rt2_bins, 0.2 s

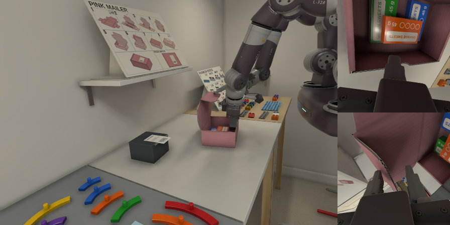R 459 -40 982, 75 54 -39, -46 0 -89, 43. L 393 22 881, 9 -42 -90, -1 -91 42, 0. Base. Camera 300 878 1181, 40 -88 -27, -92 -39 -8

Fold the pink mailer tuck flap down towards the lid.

0 126 127 146 128 128 128 140 128 128 128 128 128 128 255 128 128 128
